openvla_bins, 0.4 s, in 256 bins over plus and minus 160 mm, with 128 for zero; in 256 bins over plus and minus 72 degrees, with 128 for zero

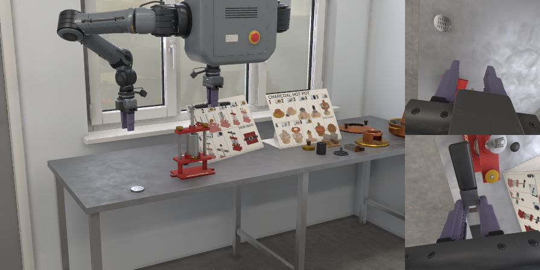R 44 -138 2301, 0 97 25, -47 -22 85, 24. L -313 -34 2212, 0 97 25, -56 -21 80, 42. Base. Camera 1529, 0 -97 -25

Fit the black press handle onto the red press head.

82 110 95 128 128 128 32 128 128 128 128 128 128 114 128 128 128
